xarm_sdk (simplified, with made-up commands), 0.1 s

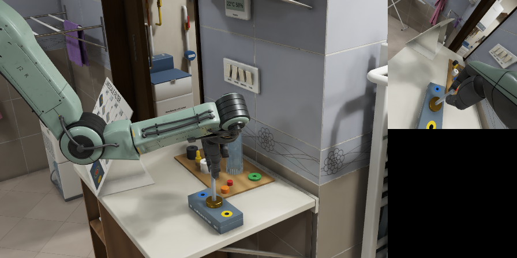R 566 -91 153, 3 9 -100, 30 95 9, 0, tips 19 42 149, 22 69 151, 8 53 89, -13 48 79. Base. Camera 6 -1056 753, 43 81 -39, 87 -49 -7
arm.set_servo_cartesian([566.2, -90.7, 152.9, 174.8, 0.2, 162.8])
arm.set_gripper_position(2)
arm.move_thumb(18.9, 41.5, 149.2)
arm.move_index(21.5, 69.2, 151.1)
arm.move_middle(8.3, 52.7, 89.3)
arm.move_ring(-13.4, 48.4, 79.4)
base.move(0.0, 0.0, 0.0)

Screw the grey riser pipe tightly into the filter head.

arm.set_servo_cartesian([566.1, -90.8, 152.8, 175.0, -0.3, 162.3])
arm.move_thumb(19.9, 47.5, 147.2)
arm.move_index(22.5, 62.2, 148.1)
arm.move_middle(8.2, 52.9, 88.8)
arm.move_ring(-13.4, 48.9, 79.3)
base.move(-0.1, 0.0, 0.0)
